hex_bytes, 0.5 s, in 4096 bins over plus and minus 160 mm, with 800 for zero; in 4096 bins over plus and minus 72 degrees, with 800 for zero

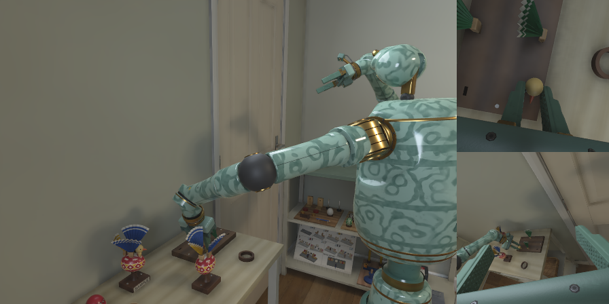R 388 15 1321, -91 41 -6, 10 34 93, 110. L -85 533 963, 20 92 33, 87 -1 -50, 21. Base. Camera 585, 0 22 98, 100 1 0

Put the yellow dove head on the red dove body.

8008008008008008000008D98045F28027E9873FF1800800800
